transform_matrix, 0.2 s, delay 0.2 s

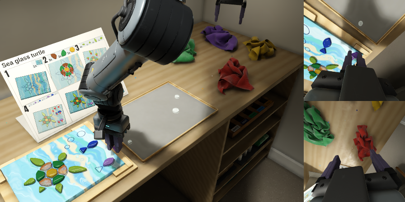R 130 -320 255, 0 0 -100, -94 -34 0, 94. L 132 426 74, 0 0 -100, -97 -25 0, 18. Base. Camera -329 829 708, 49 -63 -61, -79 -61 -1
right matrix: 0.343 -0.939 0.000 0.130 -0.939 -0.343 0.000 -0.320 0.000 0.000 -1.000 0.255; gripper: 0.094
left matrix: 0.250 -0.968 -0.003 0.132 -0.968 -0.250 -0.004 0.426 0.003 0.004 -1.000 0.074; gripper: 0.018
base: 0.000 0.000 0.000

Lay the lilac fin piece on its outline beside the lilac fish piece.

right matrix: 0.343 -0.939 0.000 0.130 -0.939 -0.343 -0.001 -0.320 0.001 0.000 -1.000 0.255
left matrix: 0.329 -0.944 0.002 0.138 -0.944 -0.329 -0.001 0.495 0.002 -0.001 -1.000 0.066; gripper: 0.007
